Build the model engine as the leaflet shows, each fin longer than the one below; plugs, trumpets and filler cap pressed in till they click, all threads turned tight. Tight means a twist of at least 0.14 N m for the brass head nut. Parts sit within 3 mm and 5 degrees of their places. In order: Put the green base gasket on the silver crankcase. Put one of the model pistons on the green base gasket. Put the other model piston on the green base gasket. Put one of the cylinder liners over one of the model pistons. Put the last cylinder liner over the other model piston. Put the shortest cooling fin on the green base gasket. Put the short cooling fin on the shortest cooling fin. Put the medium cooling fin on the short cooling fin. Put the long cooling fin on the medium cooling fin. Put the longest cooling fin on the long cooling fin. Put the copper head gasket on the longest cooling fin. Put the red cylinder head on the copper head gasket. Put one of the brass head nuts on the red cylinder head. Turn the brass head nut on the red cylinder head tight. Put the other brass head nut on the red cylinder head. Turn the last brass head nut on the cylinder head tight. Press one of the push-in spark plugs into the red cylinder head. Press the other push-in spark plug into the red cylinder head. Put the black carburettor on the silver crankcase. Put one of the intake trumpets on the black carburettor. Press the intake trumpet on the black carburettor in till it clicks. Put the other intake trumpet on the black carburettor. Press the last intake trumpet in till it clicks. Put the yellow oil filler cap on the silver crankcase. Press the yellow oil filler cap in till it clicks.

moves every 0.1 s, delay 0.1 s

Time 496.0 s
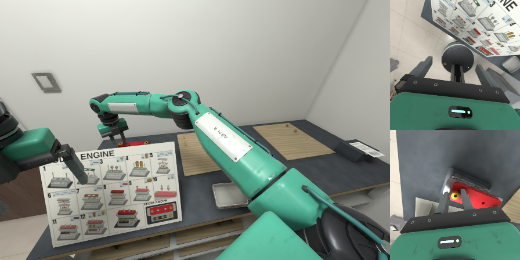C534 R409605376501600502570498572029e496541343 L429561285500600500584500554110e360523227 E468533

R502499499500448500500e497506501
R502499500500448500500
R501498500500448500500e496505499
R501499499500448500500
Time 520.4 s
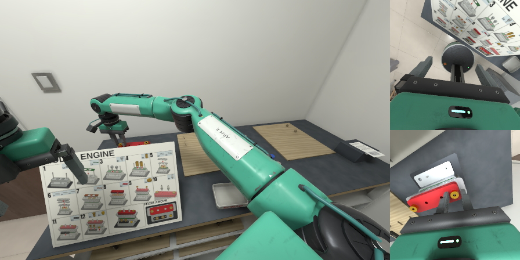C534 R409605375501600501400501497029e497545345 L429561285500600500584500554110e360523227 E468533

R501499499500448500500e497504498
R501499500500451500500
R501498500500458500500
R502500499500470500500
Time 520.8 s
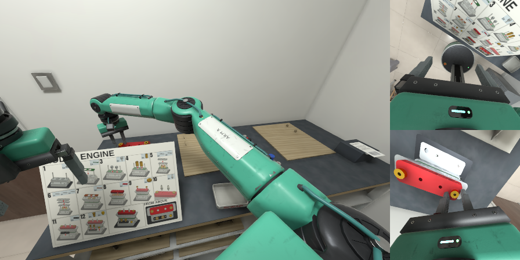C534 R409605376501600501429501429029e497547345 L429561285500600500584500554110e360523227 E468533

R502499499500486501500
hold
hold
R501499499500501500470
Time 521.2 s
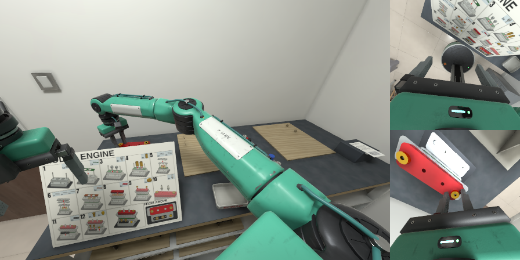C534 R409605375500600501445501417029e498548346 L429561285500600500584500554110e360523227 E468533

hold
R502499499500500500500
hold
R502499499500508500500e496500498
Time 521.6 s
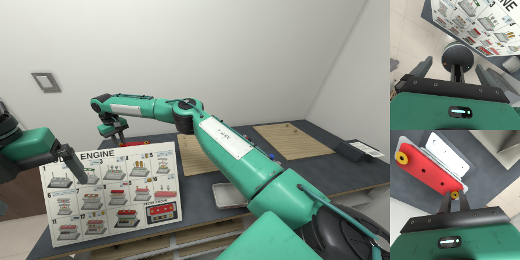C534 R409605375501600501444501417020e498548345 L429561285500600500584500554110e360523227 E468533

R502499499500523500500
R501499499500537500500e496498496
R501499499500547500500
R501499499500552500500
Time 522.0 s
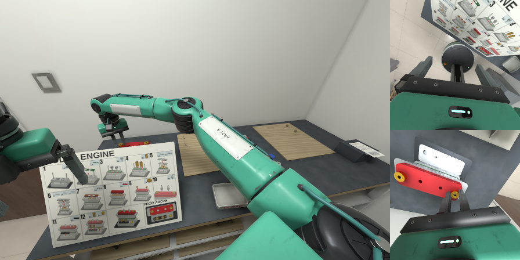C534 R409605375501600501415501447020e498547345 L429562285500600500584500554110e360523227 E468533

R501499499500552500500e497500497
R501499499500552500500
R501499499500552500500e496497496
R501499499500553500500
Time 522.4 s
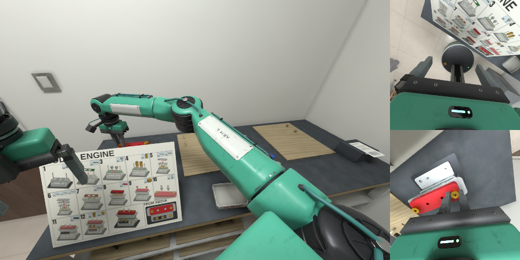C534 R409605375501600501403500523020e497546345 L429562285500600500584500554110e360523227 E468533

R501499499501553500500
R501499499501553500500
R501499500500553500500e495500496
R501499500500553501500
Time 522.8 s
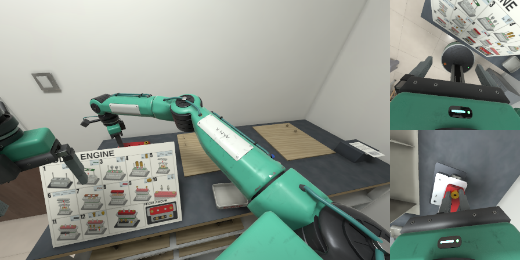C534 R409605375501600502449499586020e497544344 L429562285500600500584500554110e360523227 E468533

R501499500501553501500e496497497
R501499500500553500500
R501499500500553500500
R501499500501553500500e496499496
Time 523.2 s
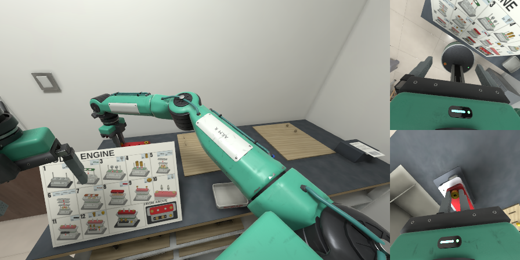C534 R409605375502600501527499596020e496542344 L429561285500600500584500554110e360523227 E468533

R502499499501553500500
R502499499500553500500
R502499499500553501500e496499498
R501499499500553501500
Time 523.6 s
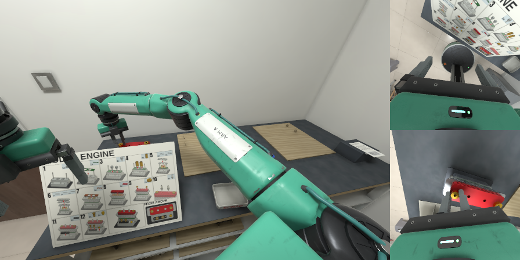C534 R409605375502600501588498548020e496542343 L429561285500600500584500554110e360523227 E468533

R501499499500554500500e495498495
R501499499500554500500
R501499499501553500500
R501499499500553500500e496498496
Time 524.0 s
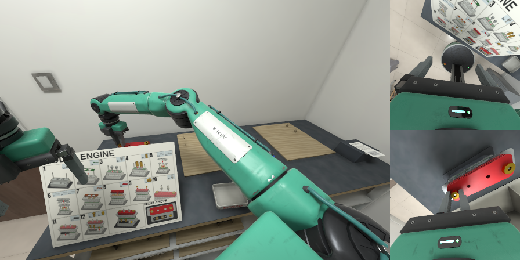C534 R409605376502600500595499469020e495539342 L429562285500600500584500554110e360523227 E468533

R501499499500553500500
R501499499500553500500
R501499499501553500500e496499496
R501499500501550500500
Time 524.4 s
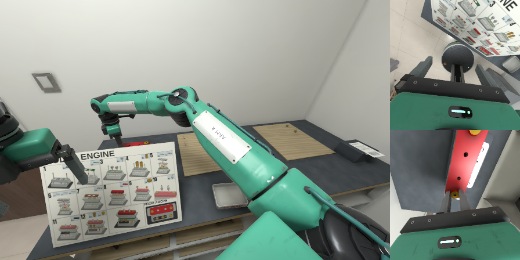C534 R409605375501600500553499415020e495538341 L429562285500600500584500554110e360523227 E468533

R501499499500543501500
R502498500500531501500e497499498
R503498499500514500500
R502498499
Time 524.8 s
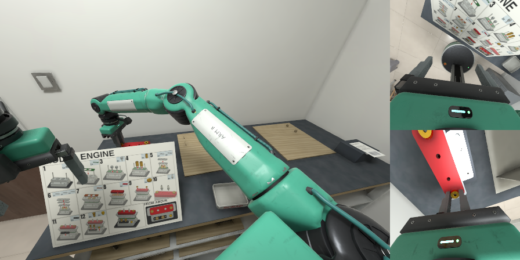C534 R409605375500600500491500400020e495535340 L429561285500600500584500554110e360523226 E468533

hold
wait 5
R502497499500500500510
hold
hold
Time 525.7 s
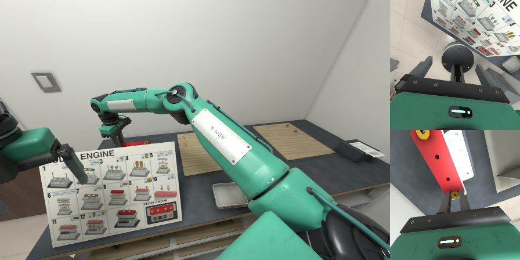C534 R409605375501600501490501401029e495535340 L429561285500600500584500554110e360523226 E468533

hold
R501500500500492500500
R501500499500478500500
R502500499500466500500
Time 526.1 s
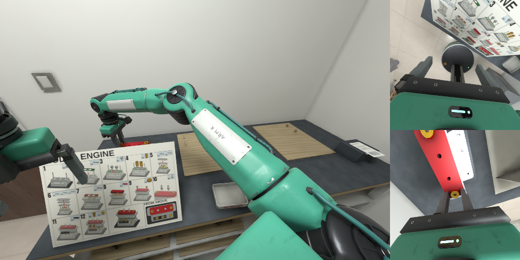C534 R409605375501600501500501400029e495535340 L429561285500600500584500554110e360523227 E468533

R502499499500457500500e498507501
R502499499500452500500
R502498499500451500500
R502499500500452500500e497507500
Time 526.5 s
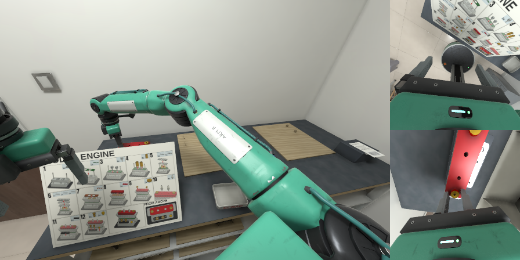C534 R409605375501600501561500421029e495537341 L429562285500600500584500554110e360523227 E468533

R502500500500451500500
R501499499500451500500
R502499499499451500500e496507500
R502499500499452500500
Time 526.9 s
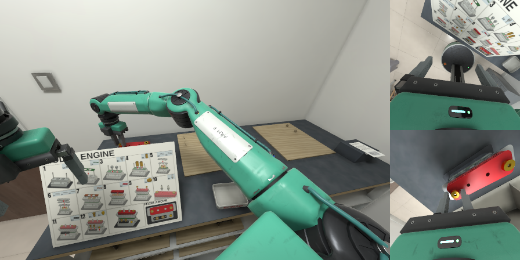C534 R409605375501600501599499484029e496539342 L429561285500600500584500554110e360523227 E468533

R501498499500451500500
R501499499500452500500e497507499
R502500500500452500500
R502499500500451500500
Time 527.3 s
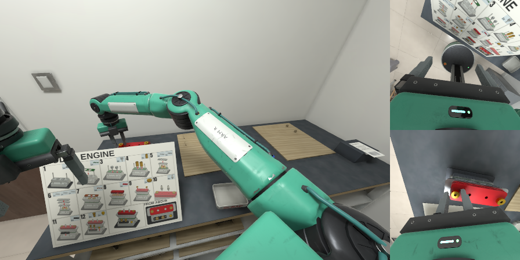C534 R409605375502600501584498555029e496541343 L429562285500600500584500554110e360523227 E468533

R502499499500451500500e498506500
R501499499500455500500
R501498499500460500500
R502499499500473500500e498503499
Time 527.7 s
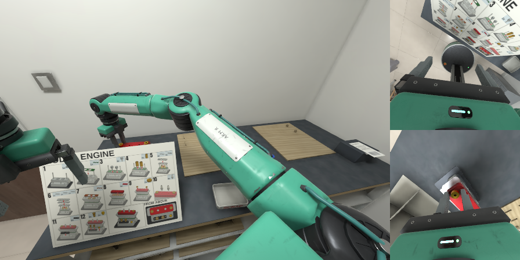C534 R409605375502600501527498596029e496542343 L429562285500600500584500554110e360523227 E468533

R502499499500488500500
hold
hold
R502499500500500500470
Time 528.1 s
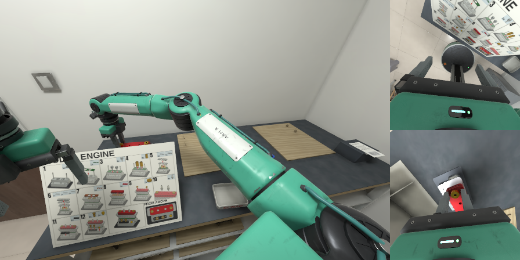C534 R409605375502600501510499600029e496543344 L429562285500600500584500554110e360523227 E468533

hold
hold
hold
R501499499500508501500
R501499499500522501500
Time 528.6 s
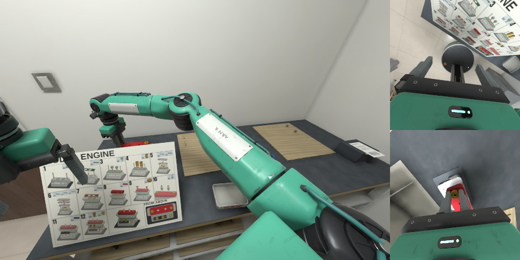C534 R409605375502600501509499600019e497543344 L429562285500600500584500554110e360523227 E468533

R502500499500535500500
R502500499500544500500e495500497
R501499499501548500500
R501499499501549500500e495498496
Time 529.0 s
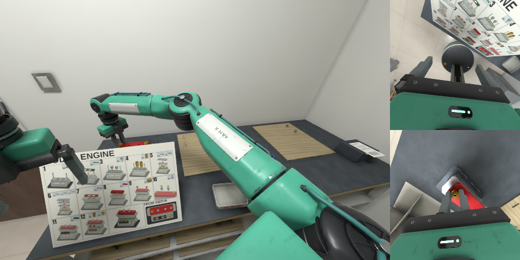C534 R409605375501600501554499584020e496542343 L429562285500600500584500554110e360523227 E468533

R501499499500549500500
R502499499500549500500
R501499499500549500500e496500496
R501499499500550501500
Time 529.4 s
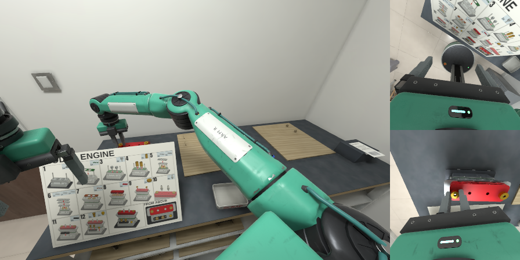C534 R409605375502600501597498525020e496541343 L429562285500600500584500554110e360523227 E468533

R501499499500550501500e496498497
R501499499500549500500
R501499499500549500500
R501499499501550500500e496497496
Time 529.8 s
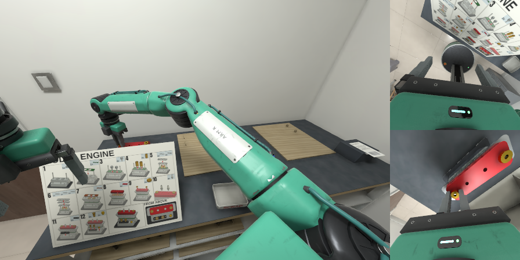C534 R409605375501600500588499453020e495539342 L429561285500600500584500554110e360523227 E468533

R501499500501550500500
R501499499500549500500
R502499500500546500500e496499496
R502499500500540500500
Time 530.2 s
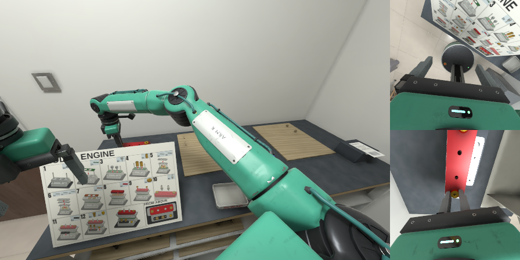C534 R409605375501600500532500405020e495537341 L429562285500600500584500554110e360523227 E468533

R502499499500529500500
R502499499500513500500
hold
hold
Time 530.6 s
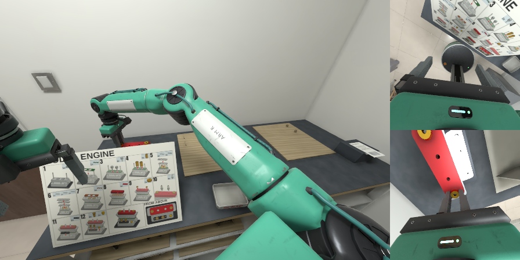C534 R409605375501600500491500400020e494536340 L429562285500600500584500554110e360523227 E468533

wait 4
R502500499
hold
hold
R502500499500500500510
hold
hold
hold
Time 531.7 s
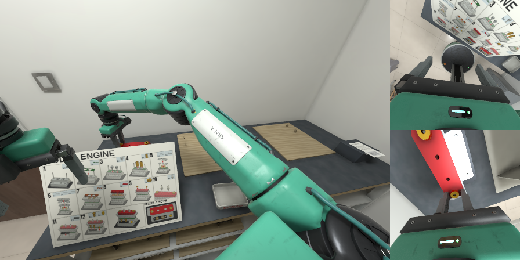C534 R409605375501600500491500400030e494536340 L429562285500600500584500554110e360523227 E468533

R502498499500492501500
R502498499500478501500
R501499500500464500500e497507499
R501500500500455500500
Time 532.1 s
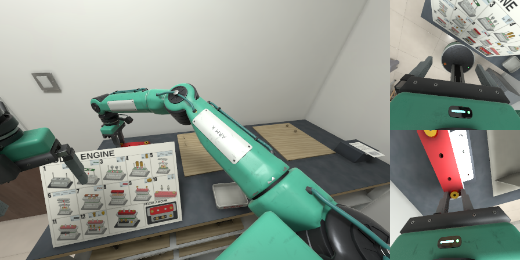C534 R409605375501600500506500400030e495536341 L429562285500600500584500554110e360523227 E468533

R501499499500451500500
R502499499500449500500e498507500
R502499499500449500500
R502498499500449500500
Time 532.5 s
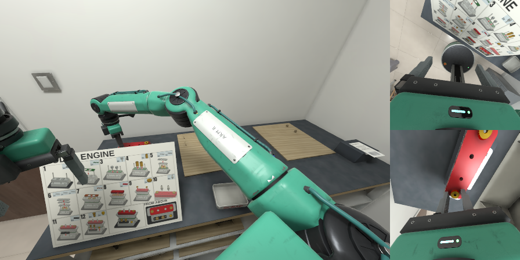C534 R409605375501600500571499430030e495538341 L429562285500600500584500554110e360523227 E468533

R502499499500449500500e498507501
R502499500500449500500
R501498500500450500500
R502499500500450500500e497506500
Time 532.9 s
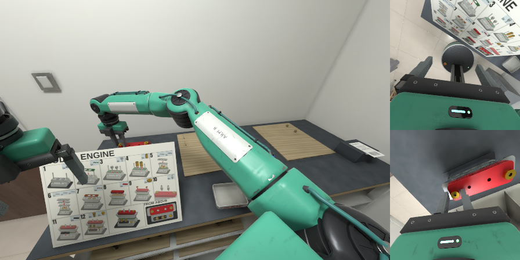C534 R409605375502600501600498501030e496540342 L429562285500600500584500554110e360523227 E468533

R502500499500449500500
R502499499500449500500
R502499500500449500500e497506500
R501499500500449500500
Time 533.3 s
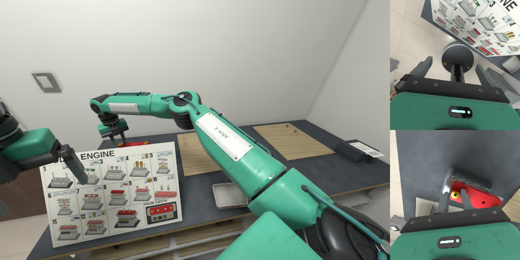C534 R409605375501600501571498571030e497542344 L429562285500600500584500554110e360523227 E468533

R501498499500450500500
R501499499500449500500e497505499
R501499499500449500500
R501499499500449500500
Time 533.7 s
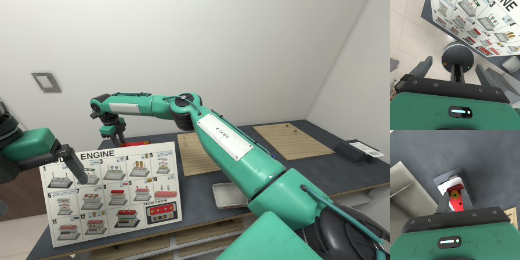C534 R409605375501600501501499600030e497543344 L429562285500600500584500554110e360523227 E468533

R502500500500450500500e497506500
R502500500500449500500
R502498499500449500500
R502499499500449500500e497504499
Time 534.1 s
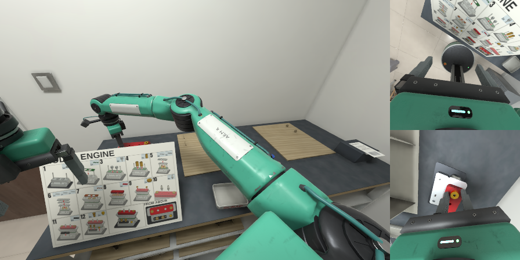C534 R409605375501600501437499578030e497545345 L429562285500600500584500554110e360523227 E468533

R501499500500449500500
R501498499500450500500
R502499499500453500500e498504499
R502500499500459500500
